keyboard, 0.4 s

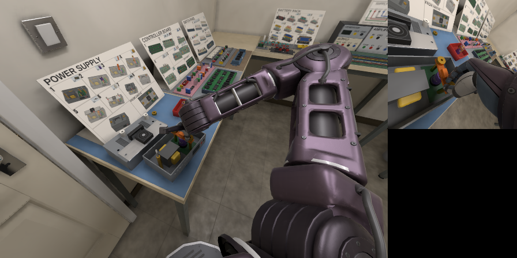R -20 398 349, -2 100 0, -8 0 100, 8, tips 18 29 104, 20 45 104, 6 55 106, -8 36 47, -18 35 43. Base. Head -31 46. Camera 482, 0 72 70, 100 0 0

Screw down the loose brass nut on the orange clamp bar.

> x8 thumb 0 5 -2 index -1 -4 -2 middle 0 -2 -1
